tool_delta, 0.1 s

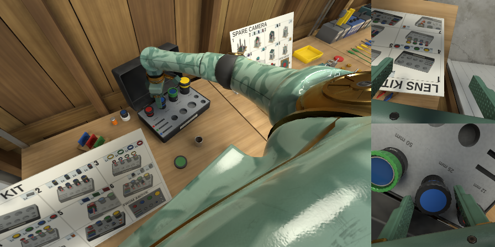R -113 556 519, 0 100 0, -2 0 -100, 59. L -414 317 -13, 0 100 -1, -91 -1 -42, 110. Base. Head -42 55. Camera 1444, 0 82 57, 100 0 0

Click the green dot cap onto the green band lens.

R501501496500500500499 L501500500 B500500500 E501500
